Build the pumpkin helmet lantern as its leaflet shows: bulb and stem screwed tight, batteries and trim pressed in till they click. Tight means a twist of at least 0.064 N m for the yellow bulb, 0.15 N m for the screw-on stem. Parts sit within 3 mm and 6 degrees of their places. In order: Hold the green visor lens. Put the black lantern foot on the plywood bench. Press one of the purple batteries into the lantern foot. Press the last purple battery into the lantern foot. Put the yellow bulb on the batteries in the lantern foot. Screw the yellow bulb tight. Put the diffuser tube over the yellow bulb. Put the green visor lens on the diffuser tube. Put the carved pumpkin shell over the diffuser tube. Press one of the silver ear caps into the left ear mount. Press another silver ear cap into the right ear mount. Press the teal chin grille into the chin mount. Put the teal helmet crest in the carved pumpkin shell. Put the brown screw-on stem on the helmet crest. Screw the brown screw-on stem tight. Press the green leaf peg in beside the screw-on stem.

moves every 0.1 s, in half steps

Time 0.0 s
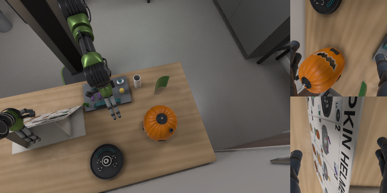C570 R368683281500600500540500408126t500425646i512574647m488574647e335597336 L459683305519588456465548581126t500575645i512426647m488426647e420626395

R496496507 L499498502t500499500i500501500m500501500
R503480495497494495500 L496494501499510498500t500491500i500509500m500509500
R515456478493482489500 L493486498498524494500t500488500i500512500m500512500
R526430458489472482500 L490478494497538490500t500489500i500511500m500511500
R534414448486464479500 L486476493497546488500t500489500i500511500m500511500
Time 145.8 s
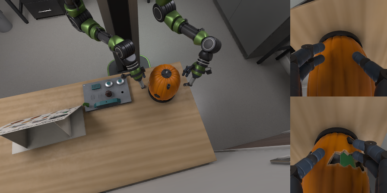C570 R495706348531595502477505597048t500467645i512532646m488532646e409664422 L556706352469595498489494401047t500533646i512468647m488468646e523664439

R503516503500502500500 L494516502
R508532506 L487532499500502500500
R512546507500504500500 L483546498
R514550507 L483550496499504498500
R514546505 L485546498
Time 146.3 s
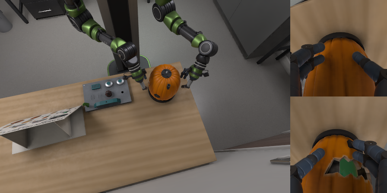C570 R497713349531595502478505597048t500467645i512532646m488532646e410664422 L554713352469595498488494401047t500533646i512468647m488468646e523664440

R512538505500502500500 L487538499
R514526505 L484524500500502500500
R517514504 L479514499
R519506501 L477504500
R517498502 L480500501
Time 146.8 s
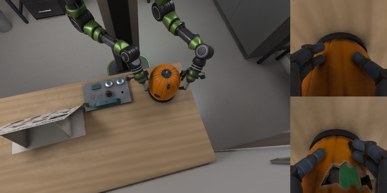C570 R500717349531595502479505598048t500467645i512532646m488532646e411664420 L551717351469595499487495401047t500533646i512468647m488468646e522664441

R511492501 L486492502
R507488504500502500500 L490488501498502501500
R505488513499512498500 L491488490498512501500
R507488525499524498500 L491490480498524501500t500502500
R507492533499534498500 L490494470501536502500m500502501
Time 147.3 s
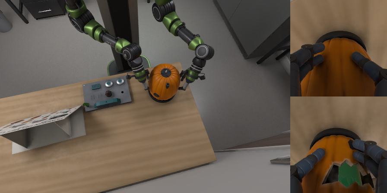C570 R500716351530595500486505599048t500467645i512532646m488533646e412664420 L550716350470595500480494402047t500532645i512468647m488466646e522664440

R510494537499540498500 L487496466501542502500
R512494538499542498500 L487498464501544502500t500503500
R514494538497544497500 L485498465501544502500m500504500
R516494537497544497500 L483498465501544502500
R517494535497542497500 L481498468501542502500m500504499
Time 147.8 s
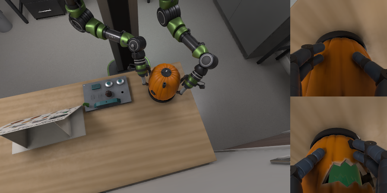C570 R501716358529595491514505599049t500467645i512532646m488533646e411664421 L549716343471595509454494411049t500533645i512468647m488466647e528662429

R515500525499530498500 L482504478501532502500t500502501m500504499
R508504516m500498500 L488508487m500505499
R495506512 L502508491
R483498513499502498500m500498501 L514502492m500505499
R477478514 L520480491
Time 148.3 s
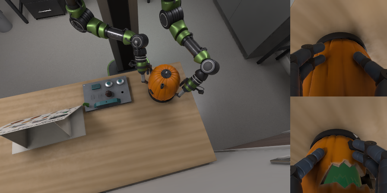C570 R501717361528595488525505597048t500466646i512532646m488531647e412664421 L549717340471595512445494417048t500535646i512468647m488470646e531660422

R473452515 L524452490t500499500m500501500
R472422513m500501500 L524420490m500498500
R471400514 L528398487
R469388516 L528384487t500499499m500497500
R469386516500502500500 L528384487500502500500
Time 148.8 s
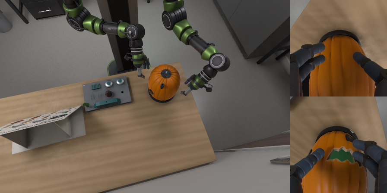C570 R496701364529595487525506597049t500466646i512532646m488532647e407664423 L555701337471595512445494417048t500534646i512468647m488469646e535658419

R473398517 L522396488500504500500
R479416516500504500500 L518416489500506500500
R487446512 L510444491
R492470508
R495488505501502502500
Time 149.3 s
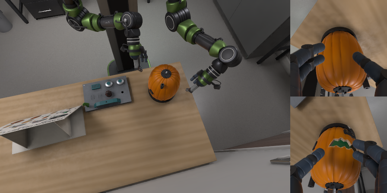C570 R493689366528595487526506596049t500466646i512532646m488532647e407664423 L558689335471595513443494418048t500533645i512468647m488468646e538655414

hold
hold
hold
R496482499 L494482502t500504500i500495500m500495500
R490466492 L484464500499504498500t500507500i500493500m500493500
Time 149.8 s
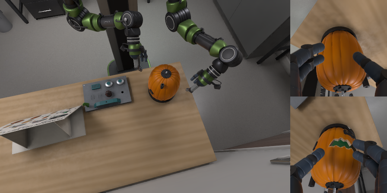C570 R493687366528595487527506596049t500466646i512532646m488532647e407664423 L557687335471595513443494418051t500535645i512467647m488466646e538655413

R466458472503504505500 L451450494497514497500i500493500
R439460448505506511500 L413448492496526493500
R411466426508508516500 L378454491494536491500
R393470414509508518500 L354462495491542490500
R383470408509508518500 L344470503491546490500
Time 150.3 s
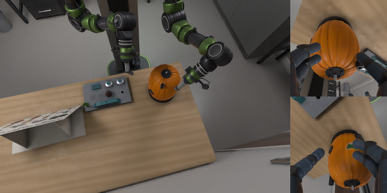C570 R480681354520598490530504595049t500466646i512532646m488532647e410664421 L540679333479597514428494431062t500540645i512461647m488461646e533656412

R381466409509508518500 L338476513489548488500
R381462409509508518500 L339486525489550488500
R385458406508506516500 L341496533489550488500
R384460404506506515500 L345514540489550488500
R386460404506506515500 L349530546489550490500
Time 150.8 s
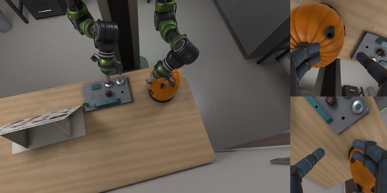C570 R458674336509599496534501594049t500466646i512532646m488532647e414664416 L510678338492599512409497458062t500540645i512461647m488461646e522659416

R384462404506506515500 L353548547488548493500
R384462410506504515500 L359562547488548495500
R391466423505504513500 L365574545491546496500
R402470441505502511500 L369582546491546498500
R432480462 L372584550492546500500
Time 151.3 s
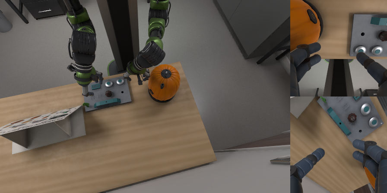C570 R438668321501600500536500593049t500466646i512532646m488532647e417662404 L484691346499600507401500488062t500540645i512461647m488461646e514661425

R460488481 L374584556492548500500
L376580565492548500500
L380574572492548502500
L391560574492544502500
L409546569492538502500
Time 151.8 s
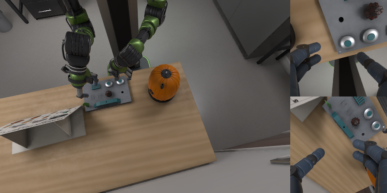C570 R434667319500600500536500593049t500466646i512532646m488532647e417662401 L461705357501600502402500518062t500540645i512461647m488461646e511663432

L439528551494528502500
L467514531
hold
hold
L499500502
hold
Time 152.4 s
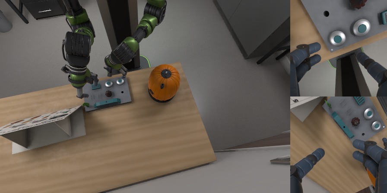C570 R434667319500600500536500593049t500466646i512532646m488532647e417662401 L455708362500600500404500527062t500540645i512461647m488461646e510663434

hold
R501508502e499510498 L501510502e499510498
R501526502e499526498 L501526502e500526500
R501546502e500544500 L501546502e500544500
R501556502e500554500 L501556502e500554500
R501556502e501558498 L501556502e500558500
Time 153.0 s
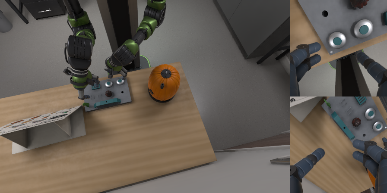C570 R434672319500600500536500593049t500466646i512532646m488532647e417667402 L455713362500600500404500527062t500540645i512461647m488461646e510668434

R501544502e501548496 L501544502e499550498
hold
hold
hold
hold
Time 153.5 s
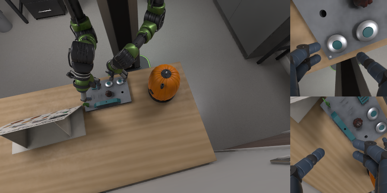C570 R434678319500600500536500593049t500466646i512532646m488532647e417673401 L455719362500600500404500527062t500540645i512461647m488461646e510674434

L503524503
L505548505
L507564504
L505562505
L503552503
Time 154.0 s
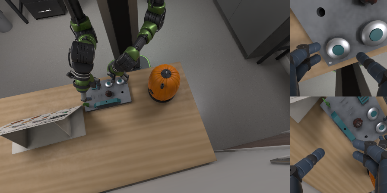C570 R434678319500600500536500593049t500466646i512532646m488532647e417673401 L456727362500600500404500527062t500540645i512461647m488461646e511674435

L501540504
L501530502
L501522502
hold
hold
